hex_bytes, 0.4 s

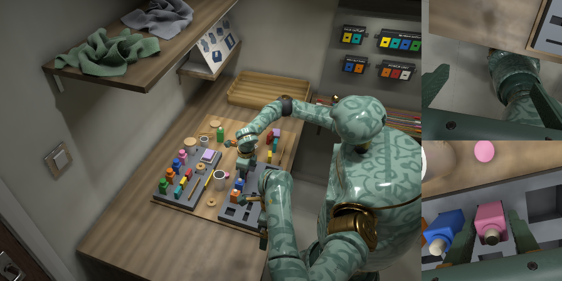R 112 983 878, 0 100 0, 37 0 93, 44. L 148 828 513, 0 100 0, 37 0 93, 110. Base. Camera 1058, -2 67 74, 100 3 0

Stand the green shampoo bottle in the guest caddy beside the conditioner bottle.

8067FF72F800800800990800800800800800800000800800800
